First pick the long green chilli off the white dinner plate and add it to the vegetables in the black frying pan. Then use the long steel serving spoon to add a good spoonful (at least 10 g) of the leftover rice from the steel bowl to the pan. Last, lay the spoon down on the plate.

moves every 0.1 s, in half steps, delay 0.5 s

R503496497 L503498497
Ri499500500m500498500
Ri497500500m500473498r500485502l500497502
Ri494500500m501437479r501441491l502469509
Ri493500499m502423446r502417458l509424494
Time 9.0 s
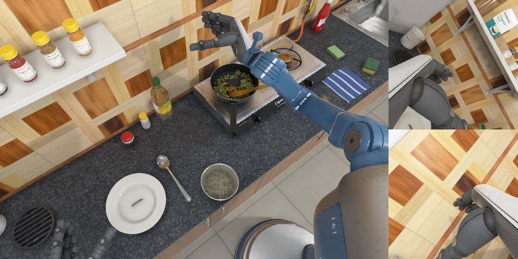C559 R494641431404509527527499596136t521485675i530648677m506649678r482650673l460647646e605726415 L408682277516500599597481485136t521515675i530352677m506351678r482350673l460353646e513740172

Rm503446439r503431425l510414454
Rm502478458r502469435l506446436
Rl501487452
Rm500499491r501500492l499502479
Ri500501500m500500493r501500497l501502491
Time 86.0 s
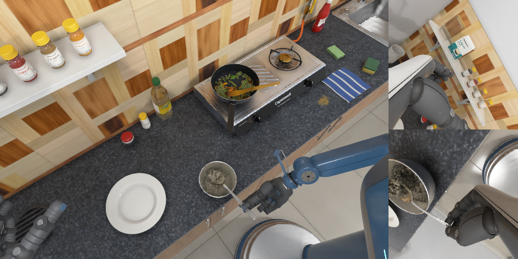C559 R536759310416509446502599514000t522556676i533574678m509573677r486562579l469560572e683671346 L408612276516500599597481485136t521515675i530352677m506351678r482350673l460353646e513670172

R512488516506486508500
R509488513505488505500
R506492508503492505500
hold
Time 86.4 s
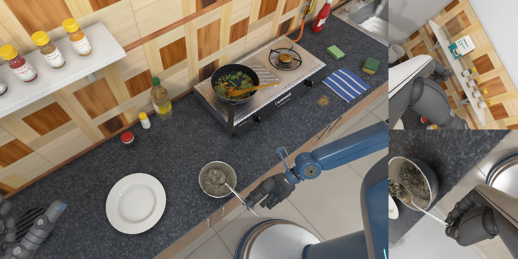C559 R540758312423508436492597521000t522556676i533574678m509573677r486562579l469560572e681666365 L408612277515500599597481485136t521515675i530352677m506351678r482350673l460353646e513670172

hold
hold
hold
hold
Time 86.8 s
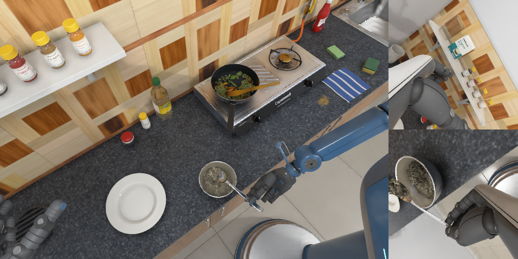C559 R542756315428507430486596524000t522556676i533574678m508573678r486562579l469560572e677661378 L408612277515500599597481485136t521515675i530352677m506351678r482350673l460353646e513670172

hold
hold
hold
R501490496497502495500
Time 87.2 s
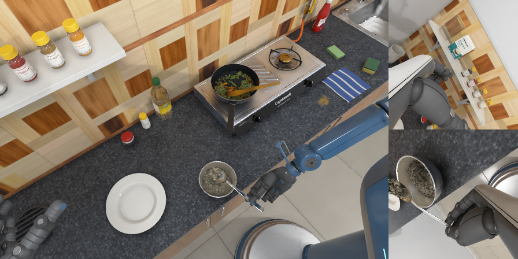C559 R542756315429507430486596523000t522556676i533574678m508573677r486562579l469560572e676661379 L408612277515500599597481485136t521515675i530352677m506351678r482350673l460353646e513670172

R499482496492504490500
R498472493486506484500e509500490
R496464491480508480500t503525491m500495497e505500495
R492460490477508477500e505502491
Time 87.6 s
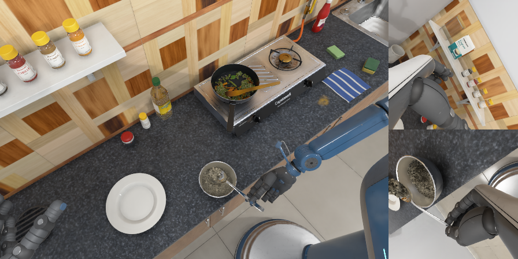C559 R542756315429507430486596523000t522556676i533574678m508573678r486562579l469560572e676661379 L408612277515500599597481485136t521515675i530352677m506351678r482350673l460353646e513670172

R493458488476508475500e500504494
R493456488476510475500
R492458490476510475500
R490458491473508476500
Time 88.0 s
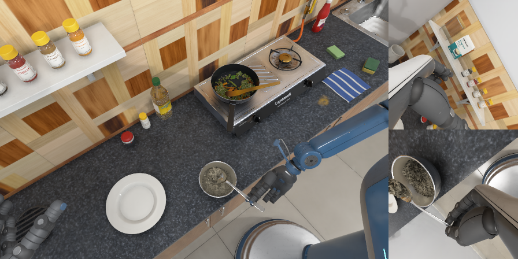C559 R541752314427508432497599516000t522556676i533574678m509573678r486562579l469560572e678661377 L408612277515500599597481485136t521515675i530352677m506351678r482350673l460353646e513670172

R488460492473508478500
R484462498473510478500
R482464499473510478500
R479466501472510480500
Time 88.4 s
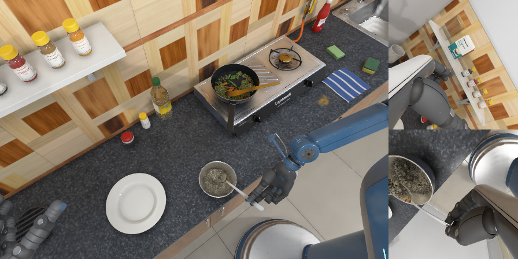C559 R540743312424512436517598497000t522556676i533574678m509574677r486562579l469560572e680661374 L408612277516500599597481485136t521515675i530352677m506351678r482350673l460353646e513670172

R477468502472510482500
R474468503470512481500
R476470504472512480500
R475472508472510482500
